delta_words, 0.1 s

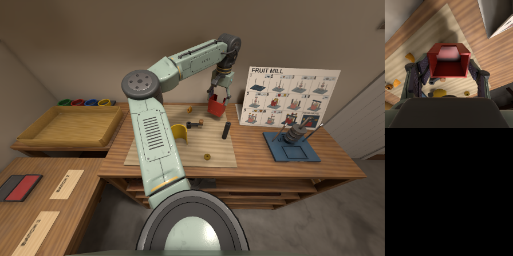R 134 401 550, 0 100 0, 81 1 -59, 79. Base. Head 0 49. Camera 1337, 0 75 66, 100 0 0

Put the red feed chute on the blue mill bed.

R right 43 up 23 near 30 tipnear 1 ccw 5 close 9
